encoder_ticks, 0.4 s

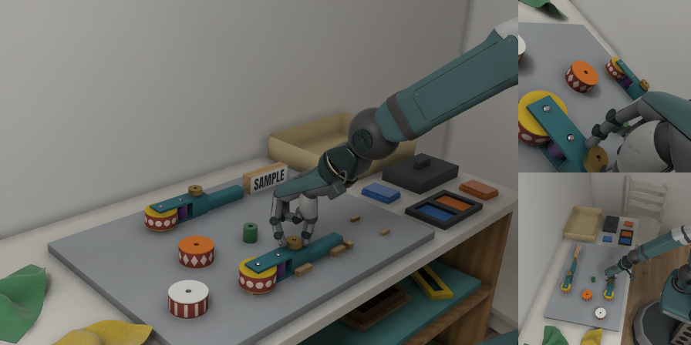R joints -24 -2 132 13 0, 446 193 895, 0 0 -100, 91 42 0, 2, tips 1 34 125, 29 58 125, 6 45 69. Torso joints 480. Camera -310 691 1400, 80 -45 -40, -47 -88 4
1769,2023,3555,2196,2046,2,1,34,125,29,58,125,6,45,69,480

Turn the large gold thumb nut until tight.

1769,2023,3555,2196,2046,0,15,42,122,21,52,122,6,45,69,480
